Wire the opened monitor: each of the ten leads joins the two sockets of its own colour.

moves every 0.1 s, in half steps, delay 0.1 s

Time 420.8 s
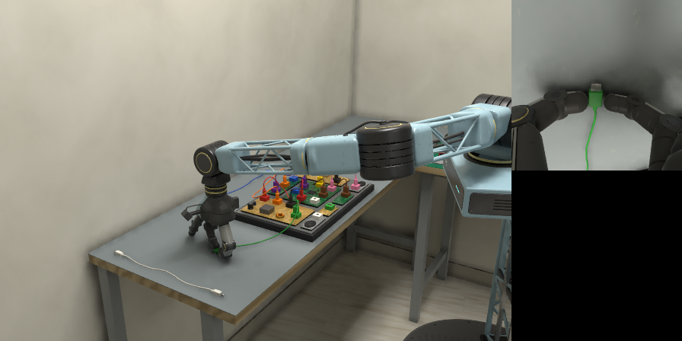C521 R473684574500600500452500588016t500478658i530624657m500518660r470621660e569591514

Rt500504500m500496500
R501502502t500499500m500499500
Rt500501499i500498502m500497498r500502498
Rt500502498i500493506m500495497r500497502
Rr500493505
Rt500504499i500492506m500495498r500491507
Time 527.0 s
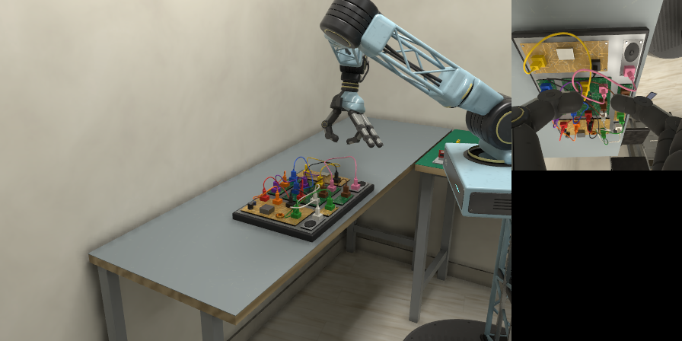C521 R575643683486596478577497436033t500471658i530625657m500527660r470625657e561530594

R503532501
R500516500
hold
hold
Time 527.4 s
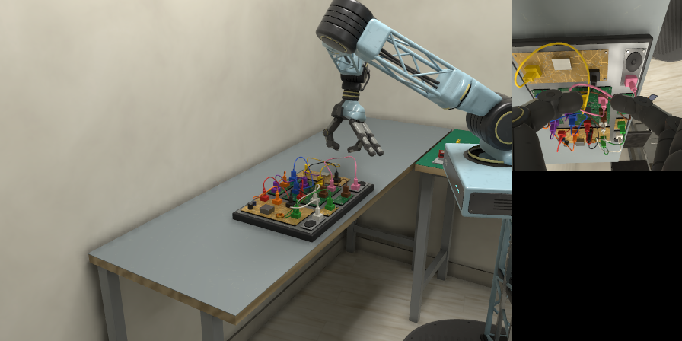C521 R576649684486597478577497436033t500471658i530625657m500527660r470625657e559534597

hold
R497502497502498499500t500502500m500497500
R493506492503498497500t500504500m500495500
R486510484508496493500
R481514477511494490500t500505498i500498502m500492497r500499501
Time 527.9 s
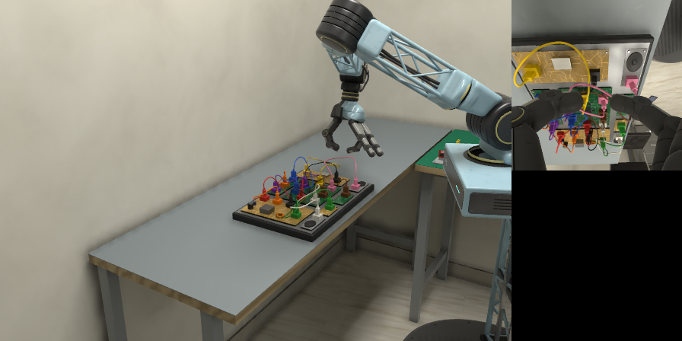C521 R575650683488597480578497437028t500473658i530625657m500524660r470625657e558535593

R478520474513494489500t500499500i500499500m500499500r500500499e484530429
R478526474513494489500t500499500m500498500
R483530481510494492500t500506497i500498501m500488495r500498502
R491534486507496496500t500501501i500505496m500502501r500505496
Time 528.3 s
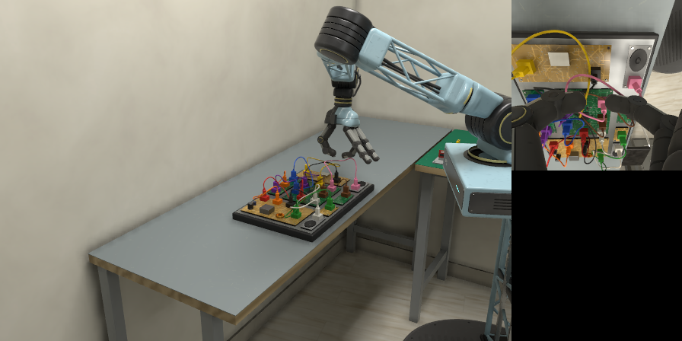C521 R571654678495599488580496440023t500474657i530621660m500521659r470622660e556540582

R496534495i500505496r500505496
R497534499502500499500i500508493
R500528500i500504497e490520501
R500522500t500499500
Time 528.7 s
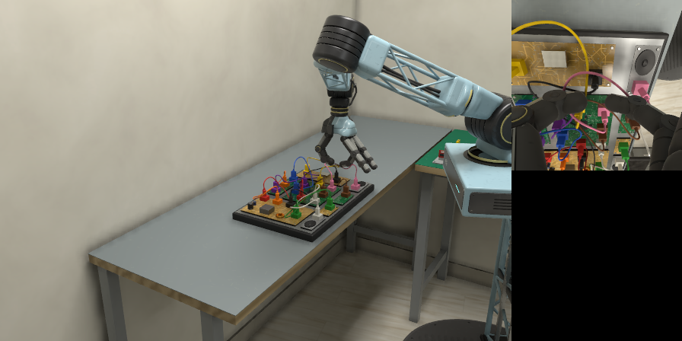C521 R570661677498600491581497441022t500476658i530624658m500521660r470624657e554544579

R501516497
R502510499m500501500
hold
hold
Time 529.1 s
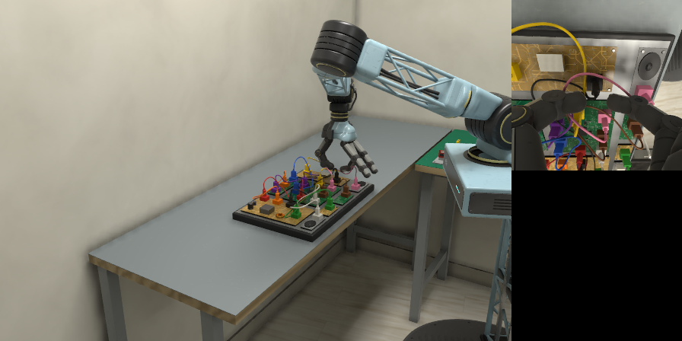C521 R570665677497600491581497441024t500475658i530625657m500522660r470625657e553547580

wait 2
Rt500501500m500499500
Rt500505500m500495500
hold
Rm500495500
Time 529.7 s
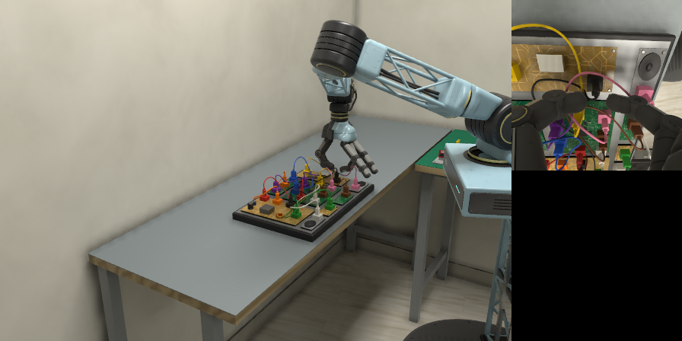C521 R570665677497600491581497441018t500477658i530625657m500519660r470625657e553547580

Rt500504500m500495500
Rm500495500
Rt500504500m500495500
Rt500504499m500495500
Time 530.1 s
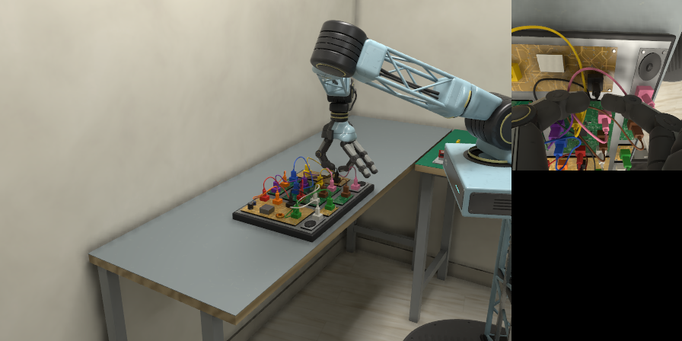C521 R570665677497600491581497441011t500480659i530625657m500514660r470625657e553547580

Rt500505499m500495500
Rt500505499m500495500
Rt500500499m500495500
Rt500504498i500499501m500494497r500499501
Rt500513492i500494505m500481487r500495504
